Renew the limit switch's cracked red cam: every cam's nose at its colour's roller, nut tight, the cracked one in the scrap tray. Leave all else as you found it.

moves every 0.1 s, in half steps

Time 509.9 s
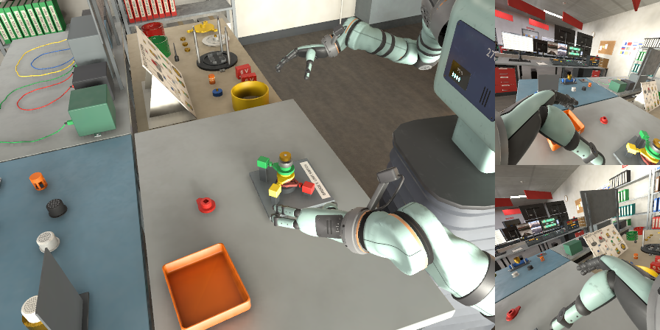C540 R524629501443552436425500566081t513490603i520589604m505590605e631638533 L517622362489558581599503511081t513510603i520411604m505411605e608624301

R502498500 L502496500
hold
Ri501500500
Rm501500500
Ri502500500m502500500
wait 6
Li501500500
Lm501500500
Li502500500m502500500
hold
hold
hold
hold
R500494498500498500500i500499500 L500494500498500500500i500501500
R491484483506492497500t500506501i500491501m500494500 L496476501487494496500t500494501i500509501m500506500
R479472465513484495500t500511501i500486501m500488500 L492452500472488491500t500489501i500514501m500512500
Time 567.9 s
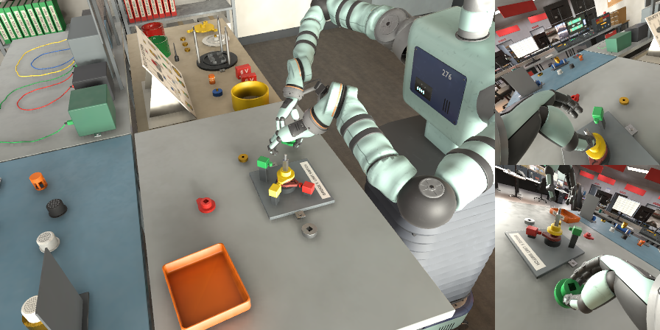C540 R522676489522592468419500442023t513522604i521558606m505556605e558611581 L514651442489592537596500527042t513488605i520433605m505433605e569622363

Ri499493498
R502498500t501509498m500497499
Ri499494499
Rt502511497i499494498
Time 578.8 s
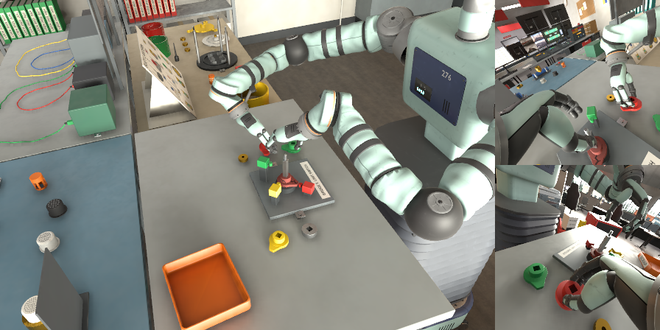C540 R502676482535592517543500410023t513521604i520556605m506557605e530629540 L514651442500592539600500502042t512488604i520433605m506434605e572627360

Ri498488497
R504502499498498502500t502523493 L502504500
R506518501496498509500 L502524500
R506530501494498513500t501521493i499489496 L502544500
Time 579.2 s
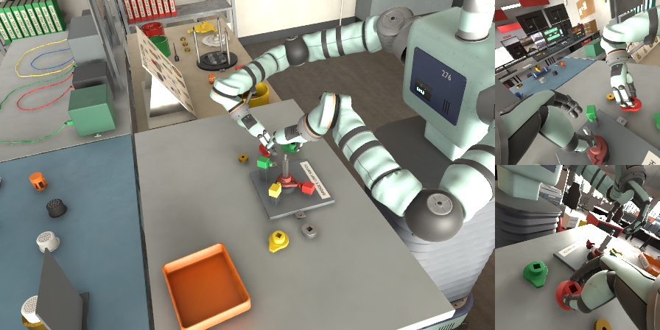C540 R502677481534593516544500410022t513521604i520556606m505557605e531631541 L514652442500592539600500502042t512488604i520433605m506434605e573628360

R506524501496498509500t501519494i499489497m501491497 L502558500500500502500
R506514501497500505500t501513497i499493498m500494498 L502562498
Rt500503500i499499500m500499500 L504564497
R502496500t500499500i499501500m499500500 L504560499t500496500i500503500m500504500
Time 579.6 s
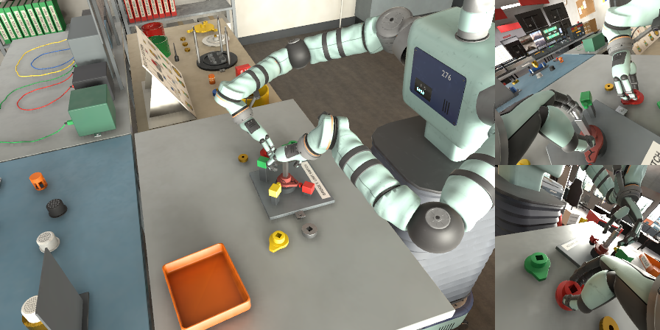C540 R502682482528595513544500410024t513520605i520556606m505557605e532634543 L514668442499592539600500501042t512488604i520433605m506434605e576638361

Rt500499500i500502500m500502500 L502546500t500490500i500509500m500510500
R502494500t500499500i500502500m500502500 L502530500t500497500i500502500m500501499
Rt500498500i500503500m500503500 L504512499t502482496i500508499m499508497
Rt500494500i500507500m500506500 Lt500499500i500502500m500504500
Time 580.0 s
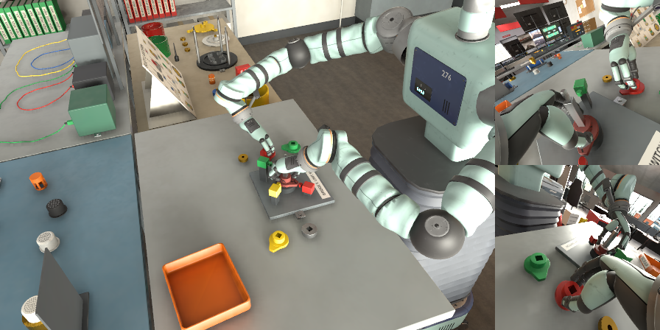C540 R502682482528595513544500410028t513518605i520559606m505559605e532633542 L514676442499592539600500501028t513480604i520439605m505440604e578643362

Rt500493500i500508500m500508500 Lt500498501i500504501m500503501
Rm501505500 Lt501489497i499505499m500505499
L502498500t504467486i498515495m499513494
Rt500499500 Lt507454471i497523490m499522488
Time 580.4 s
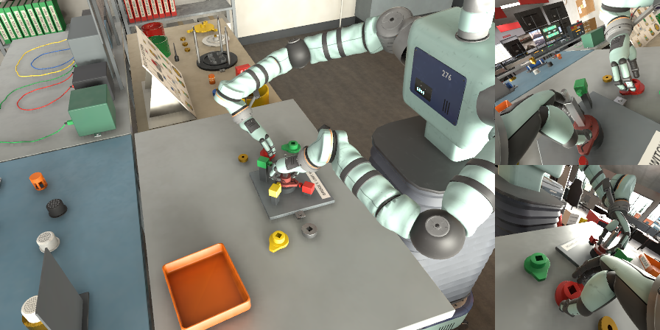C540 R502682482528595514544500410041t513512605i520566606m505566605e532633542 L514675442499592539600500501024t513478604i519442605m505442605e578643362

R504490499500502500500 L502496500t506458474m499521489
R504472499500508500500m500501500 L502488500t506457474i498524491m498523489
R502460502500522500500 L502474500t505459476m498522490
R503466506502548498500 L500452498t504461478i501522492m499520491
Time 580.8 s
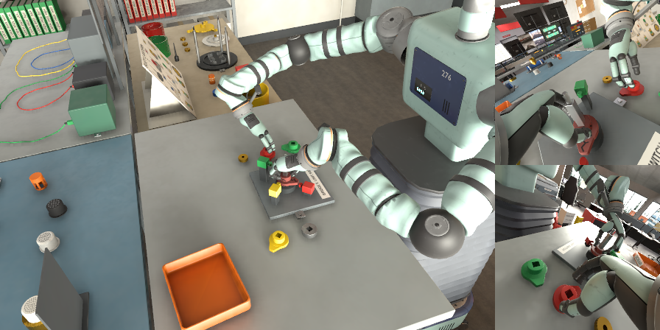C540 R502677482529595511536500407043t512512605i520567606m506567605e533631546 L514673442499592539600500501022t514477604i516442605m507442604e578641361

R506476509501570496500e530486572 L502436500t503465482i501519494m497518493
R506484511500578498500 L502428500t502470486i501515495m497515494
R506490509500580498500 L502424500t502475491i500512497m500511496
R507492507499580496500 L502424498t502480493i500509498m501509497
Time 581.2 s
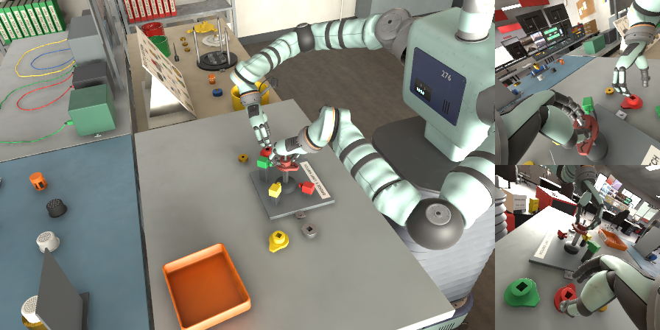C540 R503674483532594494480501402043t512512605i520567606m506567605e541628562 L514659442499592539600500502022t513477604i520443605m505442605e574633360

R509494506497578496500 L498426492t501483494i499508498m500508497
R508494509498578498500 L490438478500494500500t501485496i499507499m500507498
R510494508498580498500 L477454456500486500500t501484495i499508498m499508497
R511496506498580498500 L461480426500480500500t503476492i498512497m499512496
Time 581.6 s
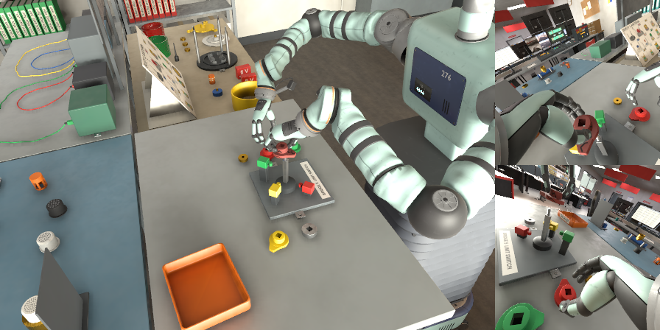C540 R505673485524594475428500431043t513512605i520567606m505567605e549620573 L511646437497592539600500507023t512478604i520442605m505442605e573624358

R511496504498578498500 L447500404500474500500t503475491
R509496502498578498500 L443508397500470500500t503473490i498513496m500513495
R509498504498580498500 L443508397500470500500t503474490
R509498504498582500500 L443508397498470502500
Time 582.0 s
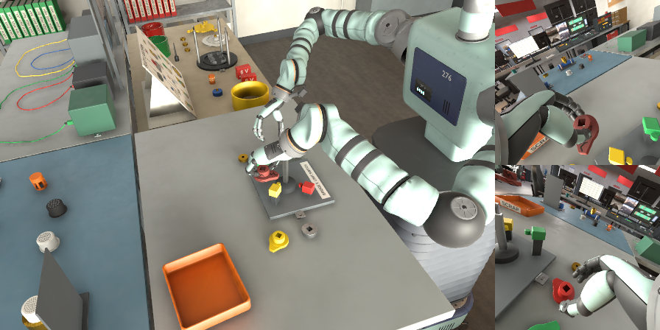C540 R506673485507593463401501484043t513512605i520567606m505567605e552622575 L498647415490592538596499527022t512477604i520442605m505442605e577623353

R507496505498576502500 L444508399498470502500t503475490
R507496503498558502500 L442508399498470500500
R504498501500540502500 L442508399500470500500
R502498500500522500500 L444508399500470502500t503476491i499512496m500512495
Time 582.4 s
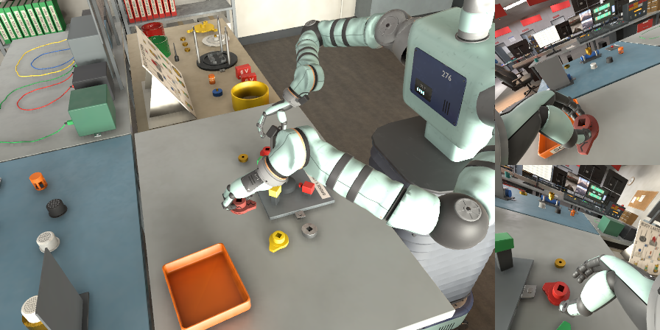C540 R507673486489592463404500528043t513512605i520567606m505567605e548631570 L484649393482592535588499548022t513477604i520442605m505442605e577623353

R502498500500510500500 L444510399498470502500
L444516403498470502500
L448530408498472502500
L458558429498478500500
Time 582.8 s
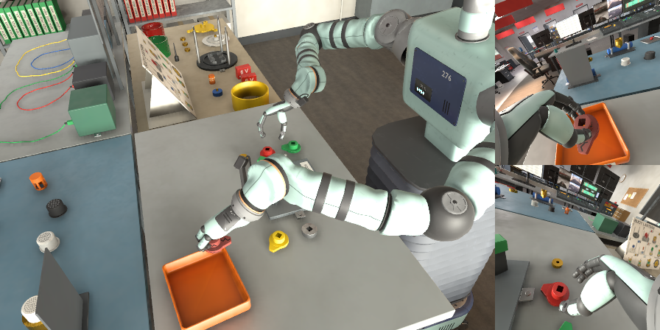C540 R507673486487592463405500533043t513512605i520567606m505567605e548632568 L471654371474592530575499566022t513477604i521442605m506442605e573623358

L472576450496484501500t503475490m499513495
L487568476
L497546494498496502500e493512518
L502524502
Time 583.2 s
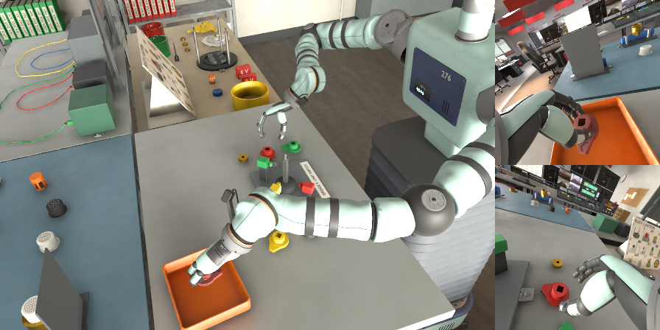C540 R507673486487592463405500532043t513512605i520567606m505567605e548632568 L466669364472592527570500571022t513477604i521442605m505442605e570627363

L504508499
hold
hold
R494508491 L500516500498500498500t504474490i498513497
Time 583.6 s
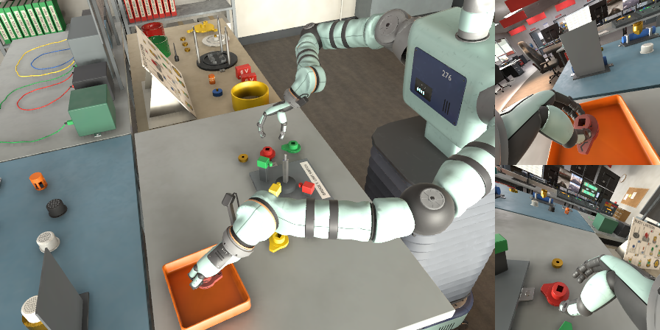C540 R507673486487592463405500532043t513512605i520567606m505567605e548632568 L466670364472592527570500572022t513477604i521442605m505442605e570627363

R488522482 L499534496497500494500
R486532480 L497542496497500494500
R489536486500502500500t500503500i500497500m500497500 L497542496495500497500
R497530493t500509500i500491500m500491500 L500528498t503477491i498512496m499512495
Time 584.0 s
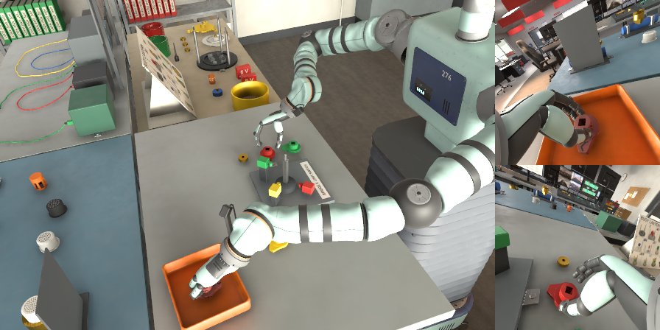C540 R503680483487592463406500533042t513512605i520566606m505566605e547638564 L465680363475594525570500572022t514477604i521442606m505442605e567629370

R502518498t500504500i500496500m500496500 L504514499t502482495i498509498m499509497
R502506500t501516497i499493499m500493498 L504502501500500500500t501494498i499503499m500503499
Rt503533487i498483495m499484494 Lt500501500i500499500m501499500
R502500500t506546473i497474490m499476489 Lt500501500m501498500
